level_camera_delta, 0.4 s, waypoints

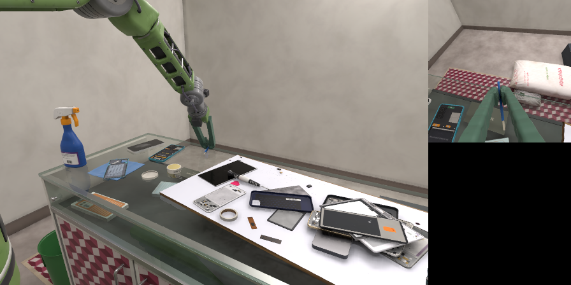R -33 396 1055, 13 79 60, 98 0 -21, 4. Camera 421, -1 35 94, 100 2 0

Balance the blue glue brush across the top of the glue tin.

R501500503500503499501
